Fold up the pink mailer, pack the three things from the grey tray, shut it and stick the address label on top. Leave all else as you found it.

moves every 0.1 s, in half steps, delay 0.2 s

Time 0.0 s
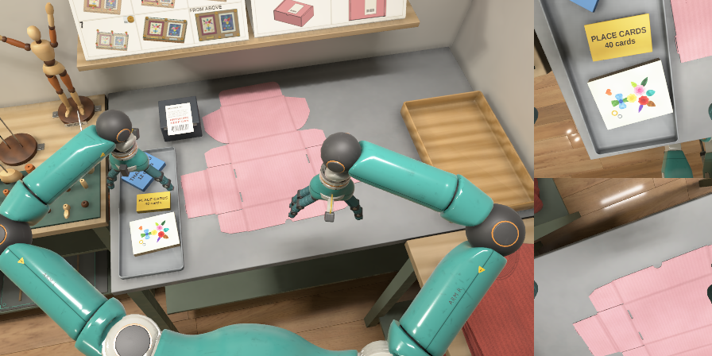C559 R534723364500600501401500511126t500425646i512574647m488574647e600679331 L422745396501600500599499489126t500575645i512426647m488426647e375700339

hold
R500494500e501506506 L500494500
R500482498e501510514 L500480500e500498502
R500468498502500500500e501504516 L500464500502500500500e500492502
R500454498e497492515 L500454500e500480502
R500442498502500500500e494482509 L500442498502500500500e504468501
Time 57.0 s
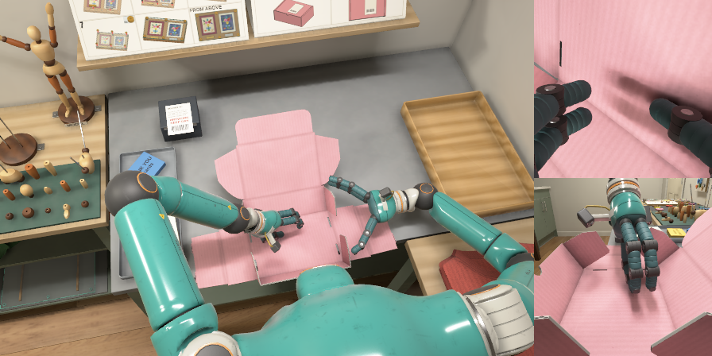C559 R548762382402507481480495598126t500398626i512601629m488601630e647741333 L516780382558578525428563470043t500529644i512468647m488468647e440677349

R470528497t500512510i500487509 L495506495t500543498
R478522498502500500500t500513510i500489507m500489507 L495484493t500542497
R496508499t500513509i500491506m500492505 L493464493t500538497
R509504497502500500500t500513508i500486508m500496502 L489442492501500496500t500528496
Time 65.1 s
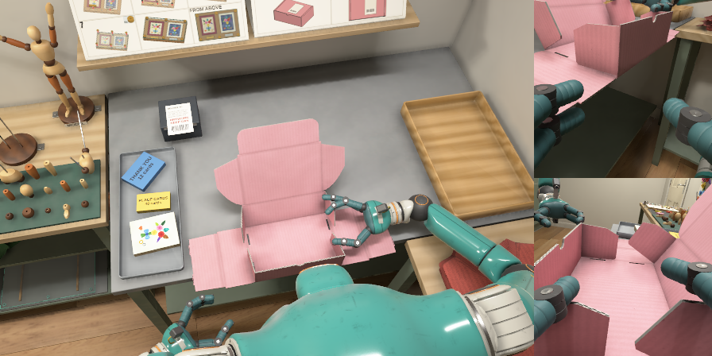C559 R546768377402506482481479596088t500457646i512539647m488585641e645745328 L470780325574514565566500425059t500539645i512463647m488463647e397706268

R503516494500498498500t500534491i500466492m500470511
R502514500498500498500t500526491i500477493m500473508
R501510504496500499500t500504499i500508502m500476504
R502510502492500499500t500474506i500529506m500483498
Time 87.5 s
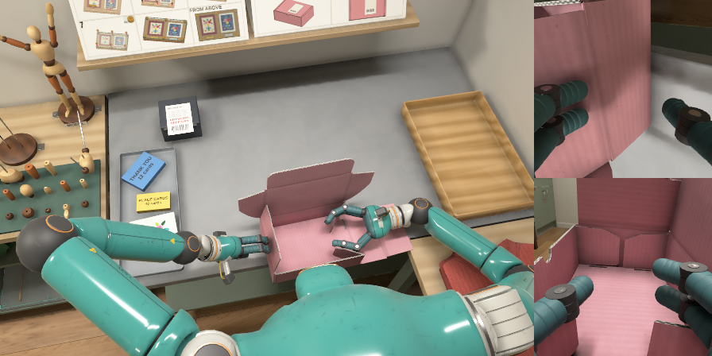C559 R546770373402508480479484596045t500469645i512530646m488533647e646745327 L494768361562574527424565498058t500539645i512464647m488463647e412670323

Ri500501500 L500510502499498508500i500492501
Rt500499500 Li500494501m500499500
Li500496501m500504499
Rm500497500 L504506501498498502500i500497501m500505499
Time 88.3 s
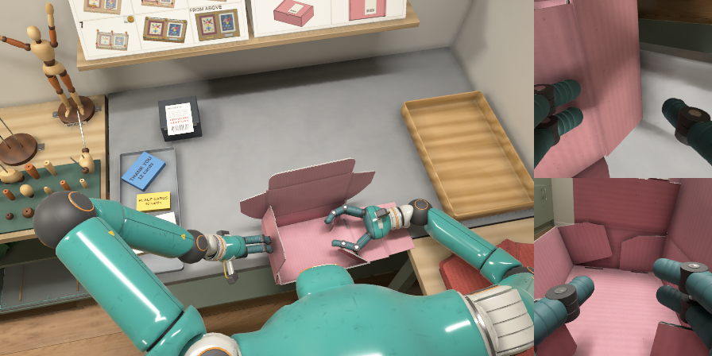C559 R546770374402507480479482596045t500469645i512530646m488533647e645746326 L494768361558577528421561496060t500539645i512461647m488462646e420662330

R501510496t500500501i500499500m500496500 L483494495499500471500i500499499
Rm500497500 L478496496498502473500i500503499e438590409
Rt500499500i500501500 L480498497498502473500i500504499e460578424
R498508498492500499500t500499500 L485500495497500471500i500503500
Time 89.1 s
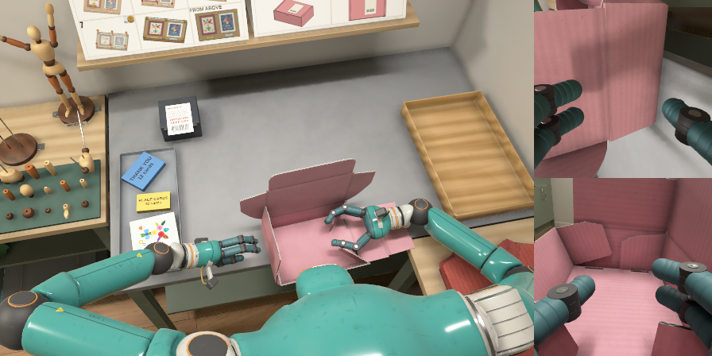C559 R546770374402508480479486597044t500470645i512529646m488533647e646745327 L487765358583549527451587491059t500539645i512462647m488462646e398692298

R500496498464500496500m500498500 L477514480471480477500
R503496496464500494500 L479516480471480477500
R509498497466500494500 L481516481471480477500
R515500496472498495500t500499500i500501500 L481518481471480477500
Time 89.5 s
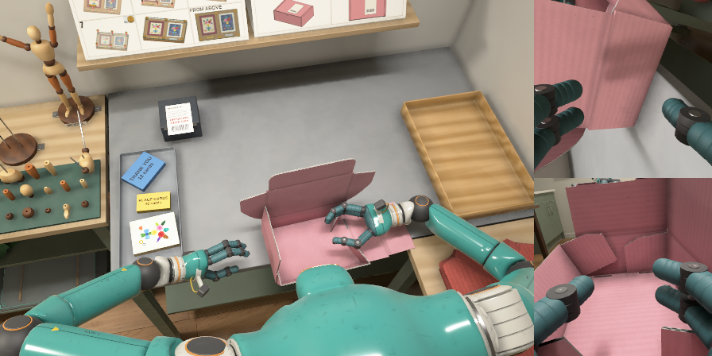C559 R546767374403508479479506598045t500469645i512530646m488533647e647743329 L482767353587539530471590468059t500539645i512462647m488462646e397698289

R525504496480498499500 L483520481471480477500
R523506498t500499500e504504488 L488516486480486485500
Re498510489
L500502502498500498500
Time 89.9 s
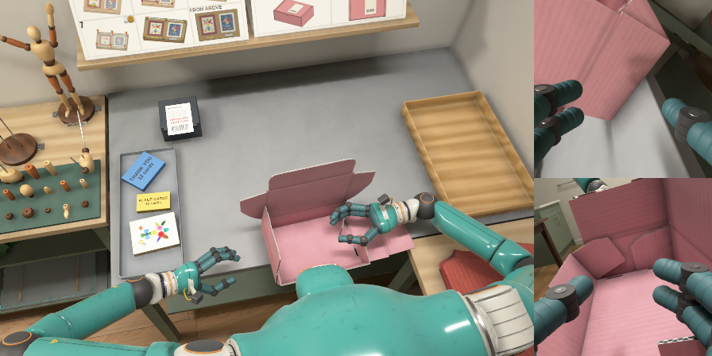C559 R550766374403508477479519596045t500469645i512531646m488530647e649740330 L478771349588530536493585447059t500539645i512462647m488462646e396702284

L502500502
L502500500500500500500
Rm500502500 L500500500
hold
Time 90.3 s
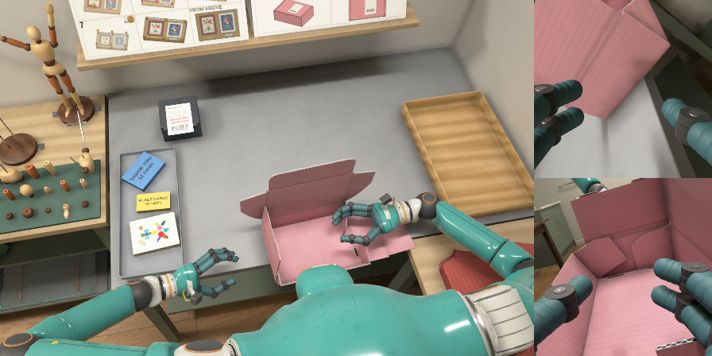C559 R550766374403508477479520596045t500468645i512531646m488529647e649740329 L478771349589529536495584446059t500539645i512462647m488462646e397703283

R500500500500500500500m500503500
hold
Rm500503500
hold
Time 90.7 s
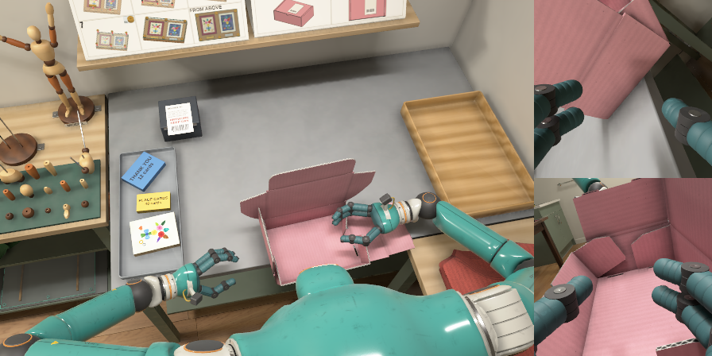C559 R550765374403509477479518596045t500468645i512531646m488530647e650740329 L478771349589529536495584446059t500539645i512462647m488462646e396703283

L502500500
hold
hold
R504506501496500501500 L498502498496498497500
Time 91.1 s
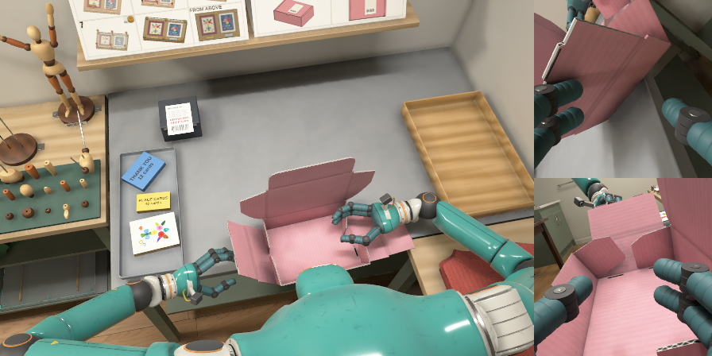C559 R550765374403508477479519596046t500468645i512531646m488531647e650740328 L478771349589529536494584446059t500539645i512462646m488462646e396703283

R508510501492500501500 L497506495495496495500
R512510502 L489518490486492489500
R516510503 L482528485479486482500
R514510502 L482530485479486482500
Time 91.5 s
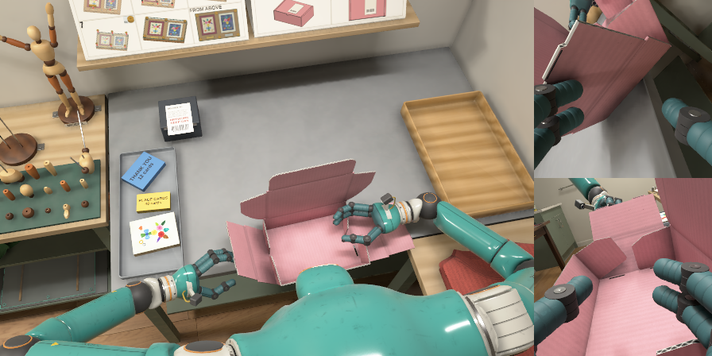C559 R551765374403507477479521595045t500468645i512531646m488530647e650740328 L478772348589527537498583444059t500539645i512462646m488462646e397703282

L488522488484488487500
Rm500504500 L493512495
L496506499496498497500
R504510501494502501500m500505500
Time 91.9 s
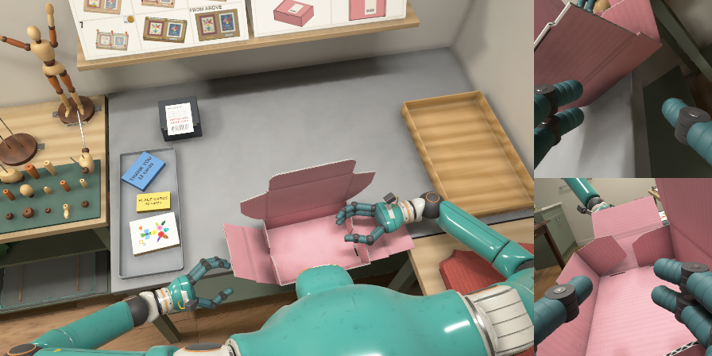C559 R553765374403508477479521596045t500468645i512531646m488529647e650740328 L474777345588523542513573433059t500539645i512462646m488462646e397707280

hold
hold
Rm500506500
L502498500
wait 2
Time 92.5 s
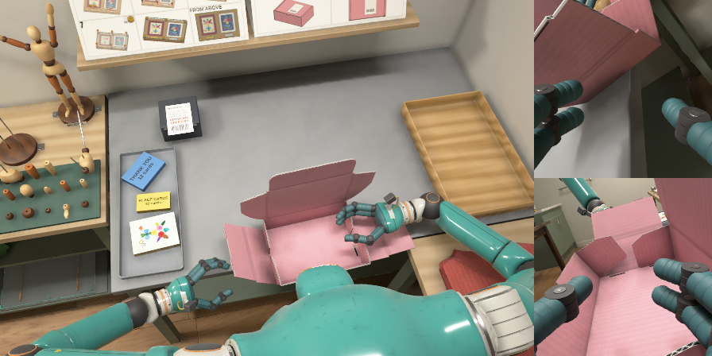C559 R553765374403507477479521596045t500468645i512531646m488530646e650740328 L474778345588522542514573433059t500539645i512462646m488462646e397708279

Rm500506500 L502500502
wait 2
R507510495496492501500t500493500i500507500m500513500
R510510489498484502500t500485500i500515500m500524499
R512510488500480502500t500483500i500517500m500528498
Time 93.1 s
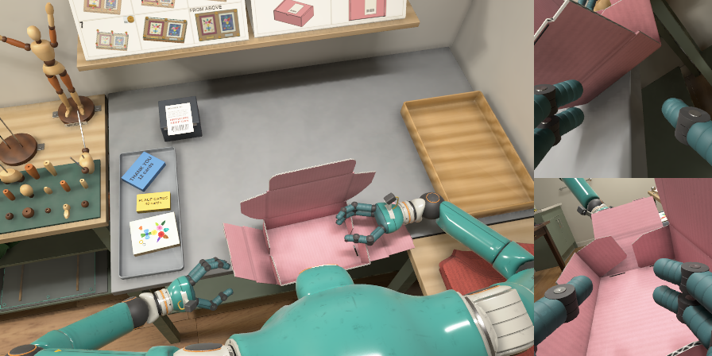C559 R553765374403507476478521595046t500468645i512531646m488531646e650740328 L474777345588522542514573433059t500539645i512462646m488462646e397708279

R514512490504480503500m500525497
R513516496507480505500m500519497
R510518500511484506500
R508518499511488506500m500509498
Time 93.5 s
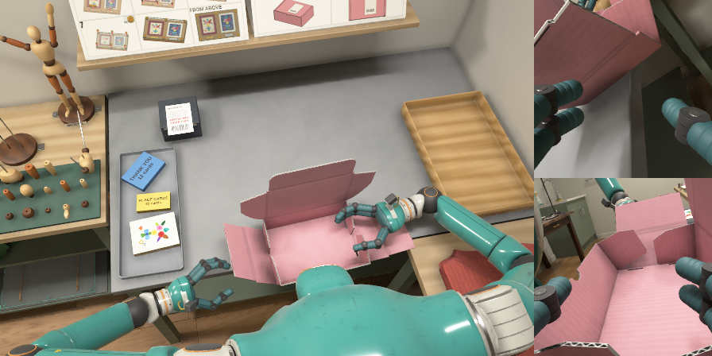C559 R556766370408507462464515592082t500451645i512548647m488553646e648740331 L474777345588522542514573433059t500539645i512462646m488462646e397708279

R506518501511492508500m500505498
R504516503509496508500m500503498
R502514500505500505500m500500499
Rm500498500
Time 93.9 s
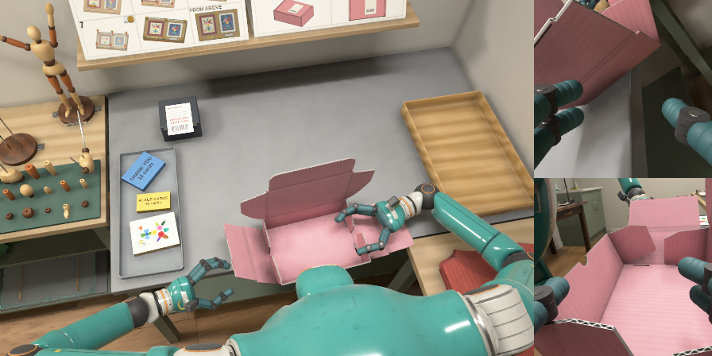C559 R557768370410507456456502590086t500450645i512549646m488559645e645741334 L474777345588522542514573433059t500539645i512462646m488462646e397708279

R500508502498500500500t500506500i500494500m500493501
Rt500515500i500487500m500485502
Rt500524498i500482499m500479501
Rt500515499i500490500m500484501
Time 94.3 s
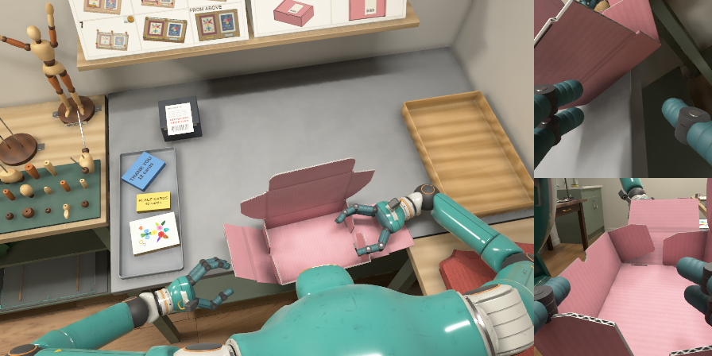C559 R557768370410507456456498590080t500453645i512546646m488553646e645742333 L474777345588522542514573433059t500539645i512462646m488462646e397708279

Rt500502500i500500501m500492500
R501508496t500492501i500507501m500500501
Rt500489501i500509500m500503500
R500508498t500512498i500485498m500487499
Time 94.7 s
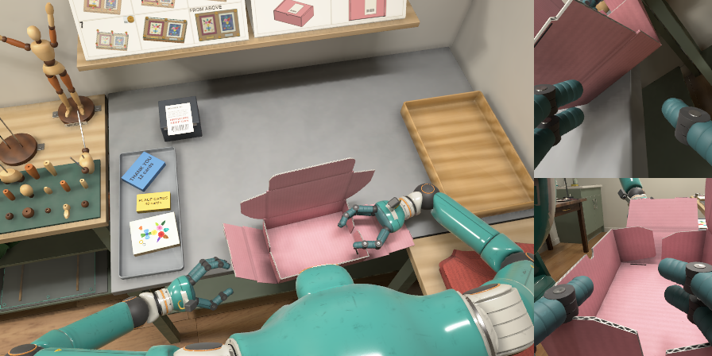C559 R557768370410507457456498590053t500468645i512535647m488540646e645742333 L474777345588522542514573433059t500539645i512462646m488462646e397708279

R500510502502500502500t500527493i500473495m500476496
R499512506505500505500t500536487i500468491m500469493
R499512506505500505500t500528488i500475492m500474493
R499512504504500503500t500512496i500490497m500482496
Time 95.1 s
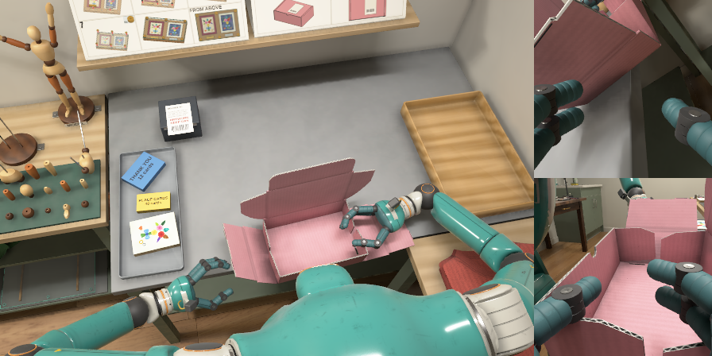C559 R557769371410507457456495590026t500481642i512520644m488528645e644742333 L474777345588522542514573433059t500539645i512462646m488462646e397708279

R500512502t500496505i500502503m500494501
R500514498498498502500t500488507i500509504m500503503
R503518496498498502500t500485507i500512504m500508503
R501520496498500500500t500486506i500511504m500508503
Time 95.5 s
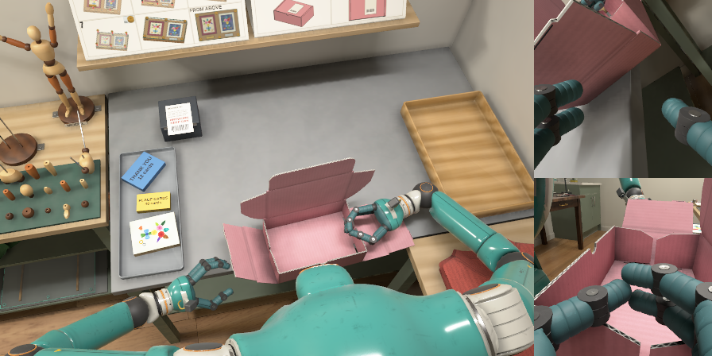C559 R557769372410507457456490589000t500495638i512508641m488512642e643743334 L474777345588522542514573433059t500539645i512462646m488462646e397708279

R501524494t500486505i500509503m500508503
R503526494t500487504m500508502
Rt500488503i500504501m500507501
Rm500507501
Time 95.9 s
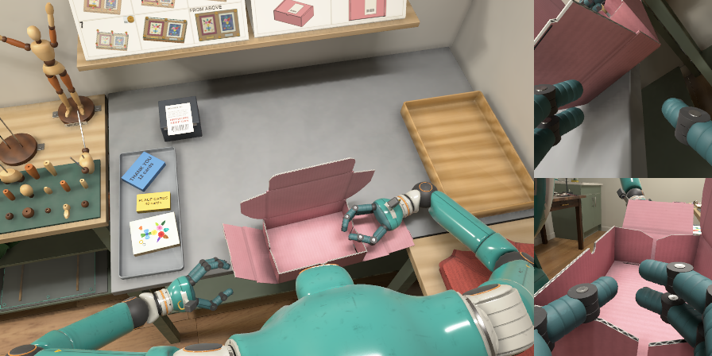C559 R556769373410507457456489589015t500487642i512521646m488517645e642743335 L474777345588522542514573433059t500539645i512462646m488462646e397708279

Rt500489502i500503500
Rm500506501
Rt500489502m500506501 L504496503502502502500
L511488506507504505500
L517480509513506510500
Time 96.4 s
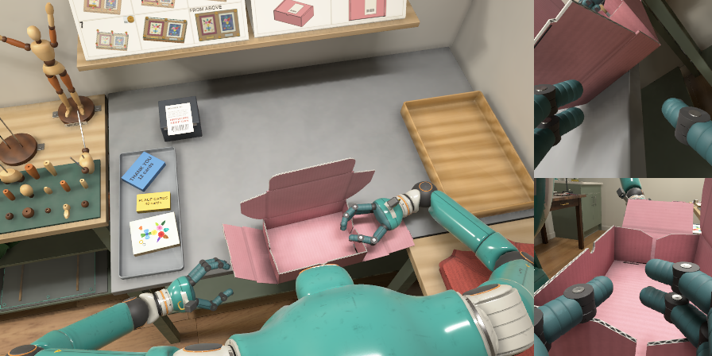C559 R556769373410507457456490589022t500484643i512525646m488520646e642743335 L474778345588522542514573433059t500539645i512462646m488462646e397708279

L518476513519510517500
Ri500501500 L520474515525514520500
L517476519527518521500
L513478520527518523500
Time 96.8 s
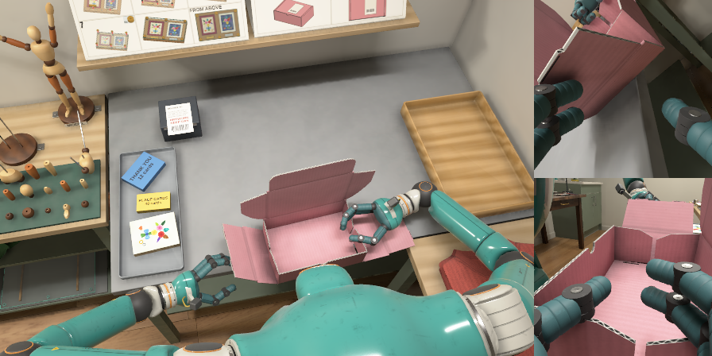C559 R556769373410507456456490589023t500482643i512525646m488521646e642743335 L478773347588527539502581441059t500539645i512462646m488462646e397705280

L513478520527518523500
L513480518523518520500
L512484514518514515500
L509490510513508510500
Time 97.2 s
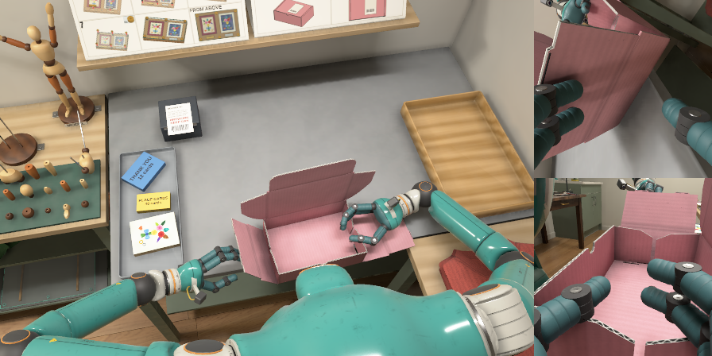C559 R556769373410507456456490589024t500482643i512526646m488521646e642743335 L481769351588534533481589459059t500539645i512462646m488462646e396701284

Rt500491502
L501498504502502502500
hold
R505528495 L500500502
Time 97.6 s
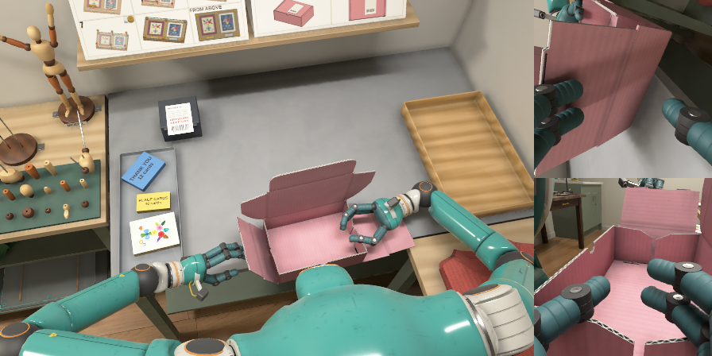C559 R556769373410507456456490589025t500482643i512526646m488521646e642743335 L482767352587538531473590467059t500539645i512463646m488462646e396698287

hold
L502500502
L505496507504502503500
L509494508507504505500
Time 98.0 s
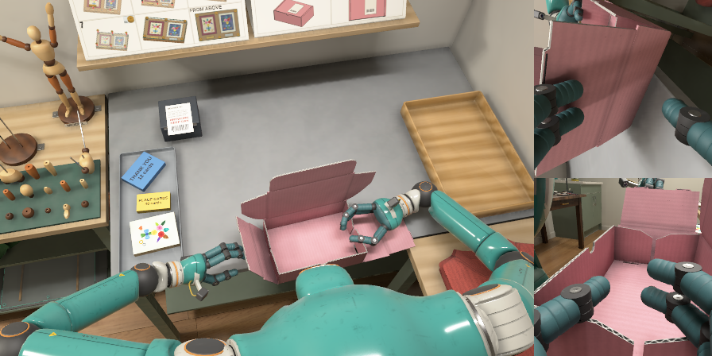C559 R556769373410507456456489589025t500482643i512526646m488521646e642743335 L482767352587538531472590467059t500539645i512463646m488462646e396698287

L509494508507504505500
L509494508505504505500
L509494510507506507500
L509494510507506507500
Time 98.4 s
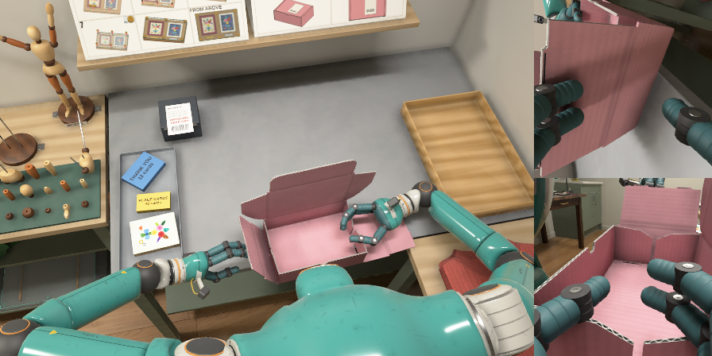C559 R556769373410507457456489589025t500482643i512526646m488521646e642743335 L483766353587540531468591472059t500539645i512463646m488462646e397698288

L509494508505504505500
L509494508505504505500
L509494508507504505500i500499500
L509494508507506505500
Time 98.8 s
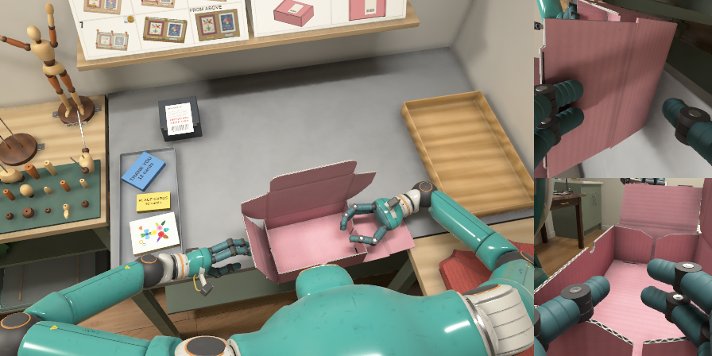C559 R556769373410507457456489589025t500481643i512526646m488521646e642743335 L485765354586542529463590478059t500539645i512463646m488462646e397696290

L509496508507506505500
L509496508507504507500
L509496508505504507500
L509496508505504505500
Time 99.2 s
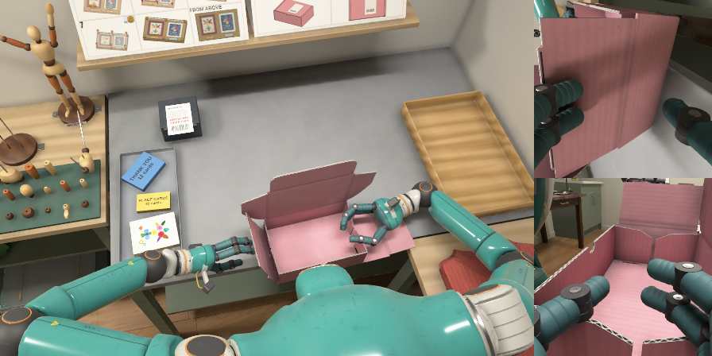C559 R556769373410507457456489589025t500481643i512526646m488521646e642743335 L487763356585544528459590484059t500539645i512463646m488462646e397695292

L511496508507506505500
L511494508507506505500
L509494510507504505500i500499501
L509496510507504507500i500498501
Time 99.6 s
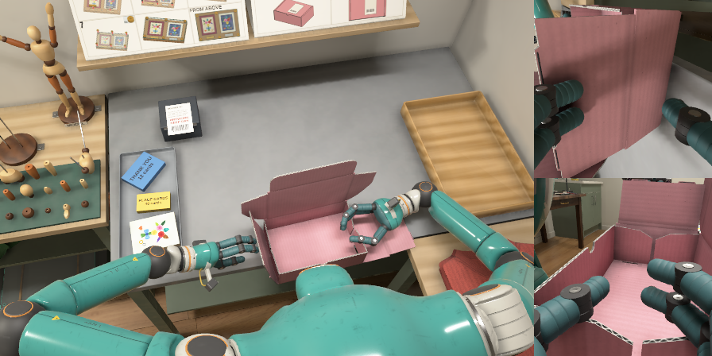C559 R556769373410507457456489589025t500481643i512526646m488521646e642743335 L489762357584547527454588490059t500539645i512463646m488462646e398694295

L511496508505504507500
L511496506505504505500
L509498506
L510500504
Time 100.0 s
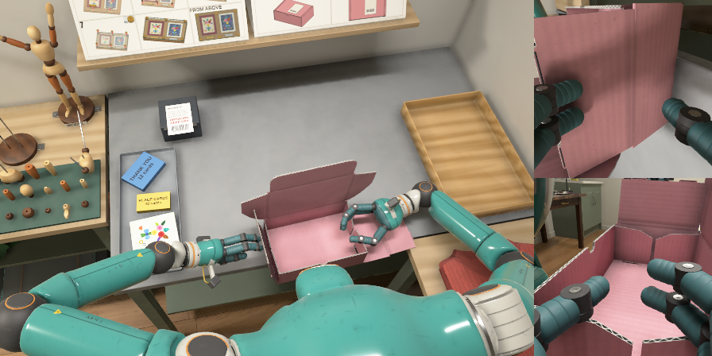C559 R556769373410507457456489589025t500481643i512526646m488521646e642743335 L490761358583549527450586496059t500539645i512462647m488462646e398692298

L509500506i500499500
L511500506
L511500506
L509500506
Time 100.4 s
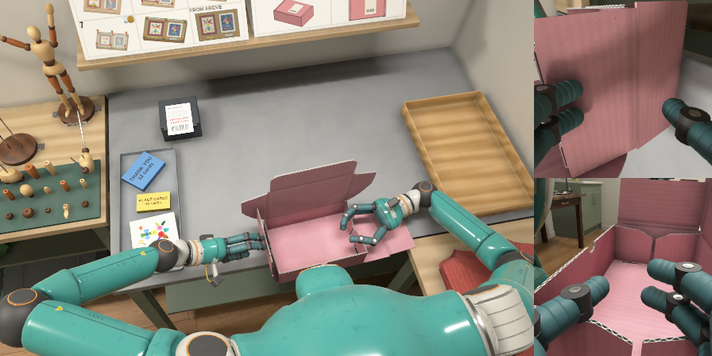C559 R556769373410507457456489589025t500481643i512526646m488521646e642743335 L492761359583549527449586497059t500539645i512462647m488462646e399691299

L509500506
L510500504i500499499
L512498504
L510500504
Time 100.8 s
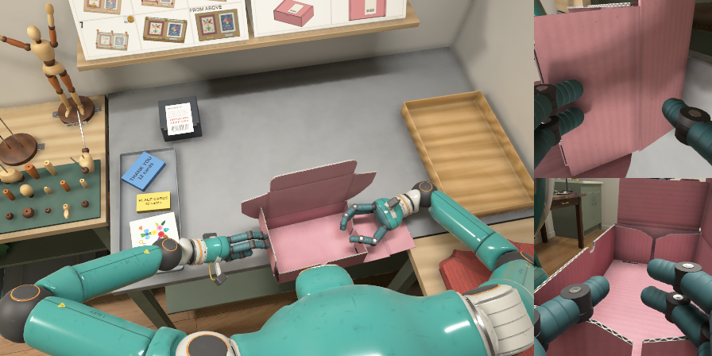C559 R556769373410507457456489589025t500481643i512526646m488521646e642743335 L494761360583549527449586498059t500539645i512463647m488462646e399692301

L506500503i500498500
hold
hold
L513504506
L527506510500502502500i500498501
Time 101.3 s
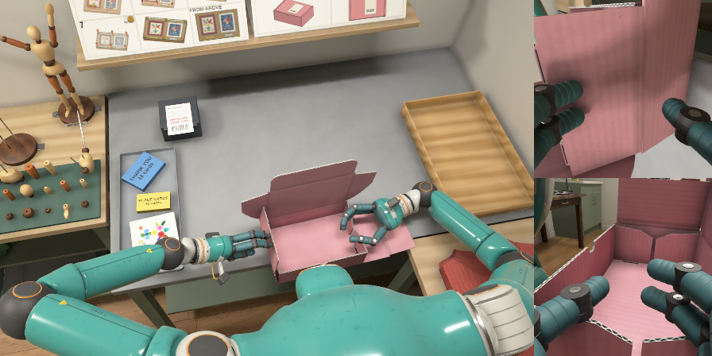C559 R556769373410507457456489589025t500481643i512526646m488521646e642743335 L495760360583549527449586497059t500539645i512463646m488463646e400691302

L540512515499502506500
L546518516498500510500
L542524513499498520500
L533526509499496530500
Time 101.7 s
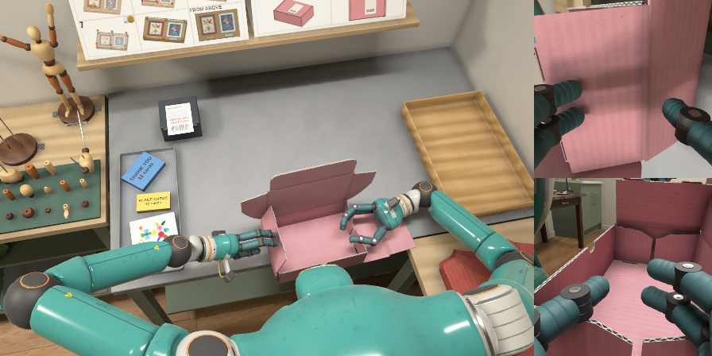C559 R556769373410507457456489589025t500481643i512526646m488521646e642743335 L500761361582551526448585498059t500539645i512461646m488463646e402692308

L523522506500494536500i500501500
L512520504501492543500
L504518503500494538500i500502500
L502516502499494530500i500503500
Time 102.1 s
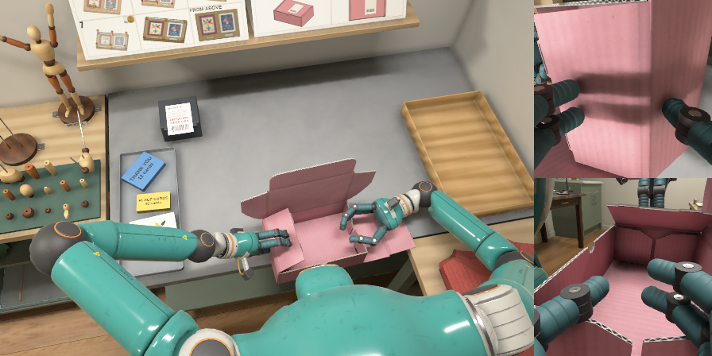C559 R556769373410507456456489589026t500481643i512526646m488522646e642743335 L507766363571565528433574496060t500539645i512460647m488463646e415678328

L500510502499496518500i500505500
Li500506500
hold
Li500507500
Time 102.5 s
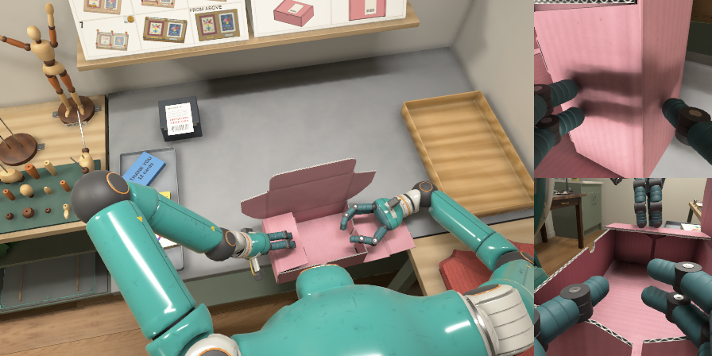C559 R557769373410507456456489589026t500481643i512526646m488522646e642743335 L508769364554579530419558493061t500539645i512459647m488463646e433663341

Li500507500
Li500507500
hold
Li500507499
